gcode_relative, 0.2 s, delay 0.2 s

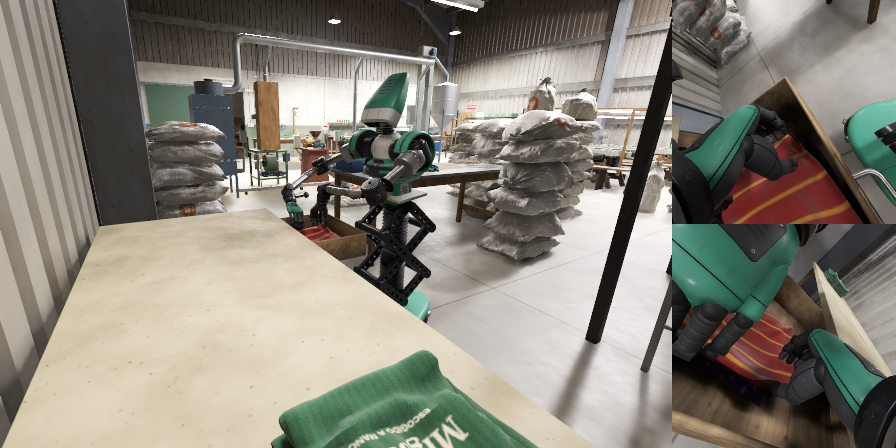R 487 -148 753, 8 19 -98, 1 98 20, 37, tips 15 21 124, 21 73 125, 4 73 125, -13 73 122, -28 74 110. L 341 -154 750, -5 15 -99, 1 99 15, 37, tips 15 -20 124, 21 -73 125, 4 -72 125, -13 -72 121, -28 -74 109. Base. Camera 1122 1356 1268, -47 -83 -29, -87 49 1

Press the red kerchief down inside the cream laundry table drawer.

T1 G91 G1 X-0.2 Y-1.3 Z-0.2 A0.0 B0.0 C0.0 S37.1
T2 G91 G1 X-0.1 Y-1.5 Z-0.3 A0.0 B0.0 C0.0 S36.5
